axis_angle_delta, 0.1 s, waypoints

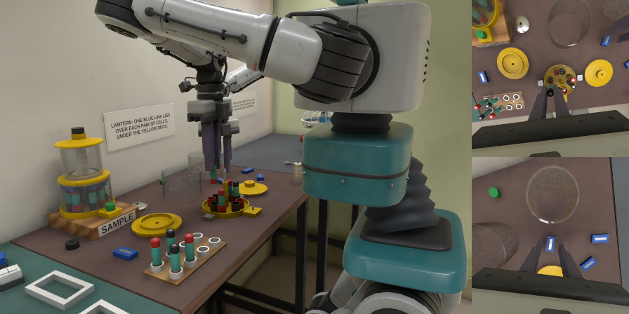R 502 -183 44, 0 0 -100, -42 -91 0, 42. L 384 38 132, 0 0 -100, 0 -100 0, 16. Base. Camera -83 740 367, 48 -84 -25, -87 -49 -2

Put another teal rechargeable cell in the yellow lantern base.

right position: 0.0 0.0 0.0; rotation: 0.08 -0.09 0.99 0.2
left position: 0.0 0.0 -1.1; rotation: -0.48 0.48 0.73 0.2; gripper: 1.4
base: 0.0 0.0 0.0
